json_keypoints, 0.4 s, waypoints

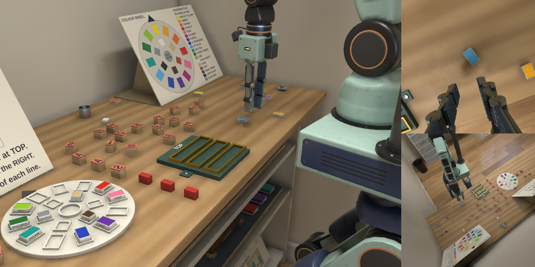R 349 -50 74, 1 1 -100, 4 -100 -1, 33. Base. Camera -229 817 435, 61 -69 -40, -75 -66 0
{"arm": {"points": [348.3, -51.4, 194.0, 347.8, -23.9, 74.2, 350.1, -77.0, 73.8]}, "base": [0.0, 0.0, 0.000]}

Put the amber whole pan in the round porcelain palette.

{"arm": {"points": [341.8, -145.0, 183.0, 336.9, -119.6, 62.9, 347.9, -171.7, 63.2]}, "base": [-0.1, -0.2, 0.000]}
